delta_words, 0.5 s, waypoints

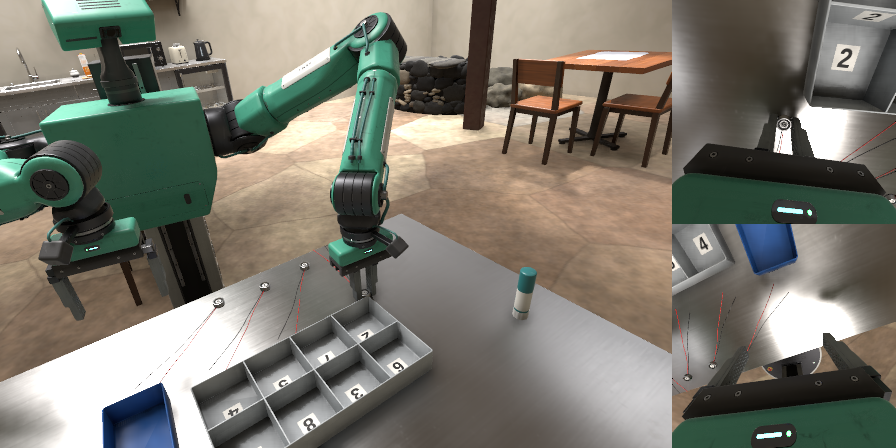R -364 363 461, 0 100 0, -93 0 -37, 110. L 14 481 583, 1 100 1, -88 1 -47, 21. Camera 494, -4 49 87, 100 9 0

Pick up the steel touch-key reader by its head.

R right 0 L left 1 up 19 away 1 tipaway 0 close 21
